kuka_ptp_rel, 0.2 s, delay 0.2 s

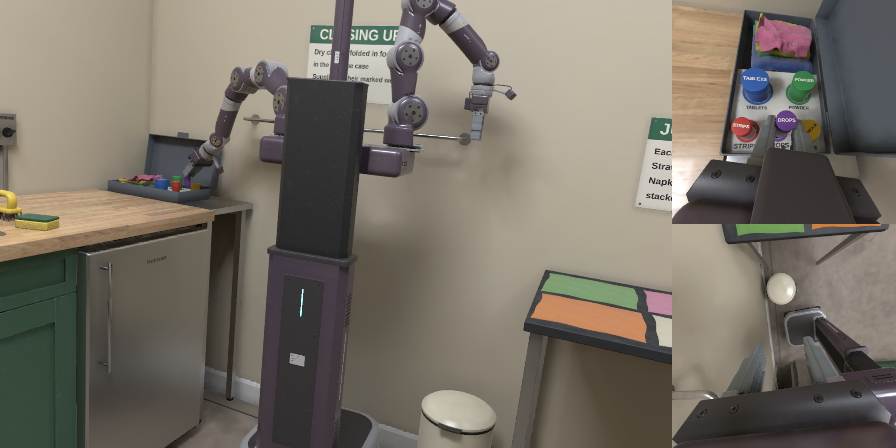R joints 61 -10 6 133 0 51 -151, 174 -386 1274, 0 0 -100, -100 -1 0, 54. L joints 60 56 27 68 37 -19 -25, 328 741 1022, 17 70 -70, 97 -25 -1, 25. Torso joints 901. Base. Camera -1588 -529 1270, 94 30 -18, 32 -94 9

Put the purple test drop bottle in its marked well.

L: PTP_REL {A1 0.07, A2 0.92, A3 0.24, A4 -0.85, A5 -0.66, A6 -0.23, A7 0.64}
L: GRIP(19.3)
